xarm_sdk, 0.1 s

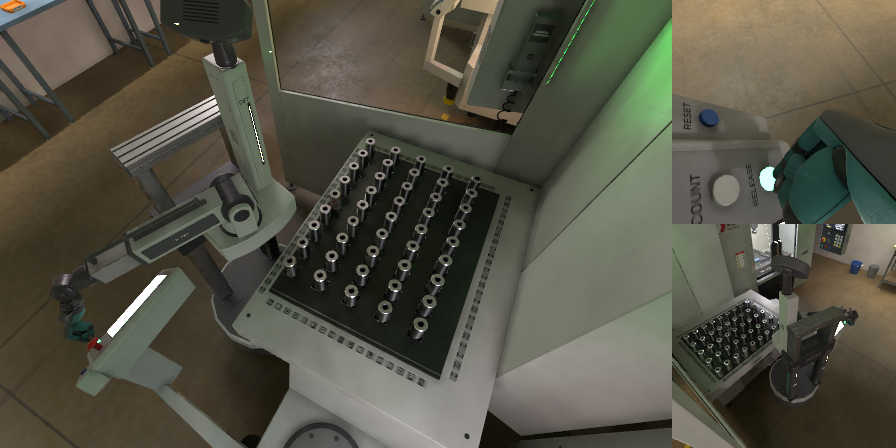R -10 -633 0, 57 18 -80, -33 -84 -43, 0, tips 21 45 80, 18 50 119, 6 37 87, -9 32 78, -19 32 71. Base. Camera 831 -275 1216, -40 40 -83, 71 70 0
arm.set_servo_cartesian([-9.8, -633.0, -0.3, -151.8, -24.9, -34.1])
arm.set_gripper_position(0)
arm.move_thumb(21.5, 45.0, 79.9)
arm.move_index(17.8, 50.0, 119.0)
arm.move_middle(5.9, 36.6, 86.7)
arm.move_ring(-8.9, 31.6, 78.4)
arm.move_little(-19.4, 32.0, 70.8)
base.move(0.0, 0.0, 0.0)

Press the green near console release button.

arm.set_servo_cartesian([-3.0, -630.1, -7.9, -151.8, -24.9, -34.1])
arm.move_thumb(21.5, 44.7, 80.1)
arm.move_index(17.4, 49.4, 119.1)
arm.move_middle(6.1, 36.8, 86.9)
arm.move_ring(-8.9, 31.5, 78.2)
arm.move_little(-18.4, 31.9, 71.3)
base.move(-0.1, -0.1, 0.0)
